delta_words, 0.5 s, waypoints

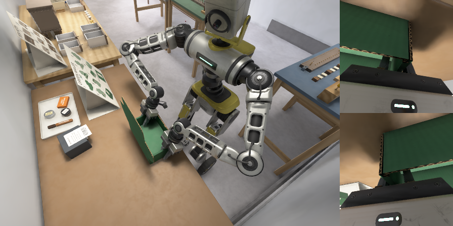R -129 781 549, -38 90 -23, 52 0 -86, 30. L -7 780 350, -38 90 -23, 52 0 -85, 30. Base. Camera 806, 2 79 62, 100 -3 0

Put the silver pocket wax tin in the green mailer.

R right 1 up 74 away 5 tipaway 5 tipright 7 open 5 L right 6 up 76 near 4 tipaway 4 ccw 1 tipright 7 open 5 B500500500
